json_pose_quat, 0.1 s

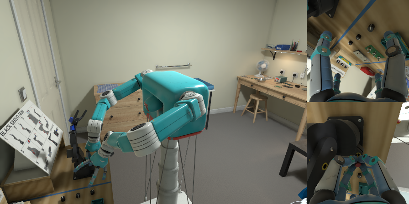R 495 -9 901, 18 -2 -98, -61 78 -13, 8, tips 0 -9 122, 9 0 123, 0 12 122, -12 0 122. L 517 144 934, 57 -6 -82, -82 10 -57, 126, tips 0 73 123, 73 0 123, 0 -73 123, -73 0 123. Base. Camera 504 897 1595, -37 -85 -38, -92 39 0
{"right": {"position": [0.495, -0.009, 0.901], "rotation": [0.082, -0.327, 0.941, -0.039], "gripper": 0.008, "thumb": [0.000, -0.009, 0.122], "index": [0.009, 0.000, 0.123], "middle": [0.000, 0.012, 0.122], "ring": [-0.012, 0.000, 0.122]}, "left": {"position": [0.517, 0.144, 0.934], "rotation": [0.200, -0.634, 0.713, -0.222], "gripper": 0.126, "thumb": [0.000, 0.073, 0.123], "index": [0.073, 0.000, 0.123], "middle": [0.000, -0.073, 0.123], "ring": [-0.073, 0.000, 0.123]}, "base": [0.000, 0.000, 0.000]}

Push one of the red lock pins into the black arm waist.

{"right": {"position": [0.495, -0.008, 0.899], "rotation": [0.081, -0.327, 0.941, -0.038], "gripper": 0.000, "thumb": [-0.001, -0.002, 0.118], "index": [-0.005, 0.005, 0.115], "middle": [-0.005, -0.008, 0.110], "ring": [0.008, 0.005, 0.110]}, "left": {"index": [0.073, 0.000, 0.124]}}
